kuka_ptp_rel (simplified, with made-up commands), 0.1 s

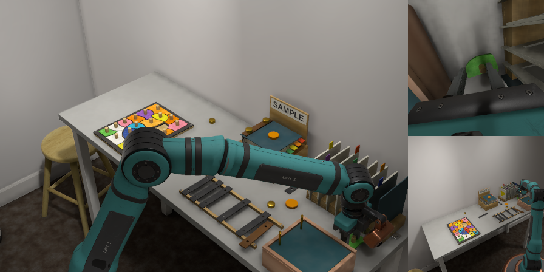R joints 41 20 88 3 67 51, 675 -515 25, 9 -1 -100, 99 -5 9, 42. Base. Camera -379 -1063 1212, 55 60 -58, 72 -70 -4

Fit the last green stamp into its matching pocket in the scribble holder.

PTP_REL {A1 -0.08, A2 -0.05, A3 0.06, A4 -0.20, A5 -0.13, A6 0.13}
GRIP(19.1)
